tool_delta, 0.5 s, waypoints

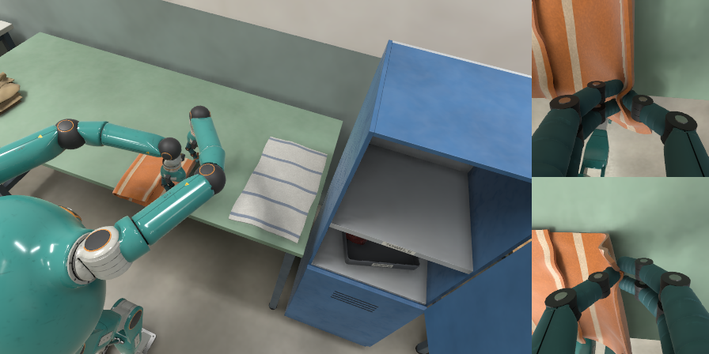R -185 1032 890, -11 99 5, 94 12 -32, 0, tips 0 -8 146, 12 5 147, -12 5 147. L -244 1034 721, -4 100 1, 95 5 -32, 0, tips 0 9 145, 12 -5 147, -12 -5 147. Base. Camera 1911, 7 79 62, 100 -9 0

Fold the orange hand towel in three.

R501495493500499500500t500531480i500476486m500476486 L500493492500500500500t500471481i500524486m500524486
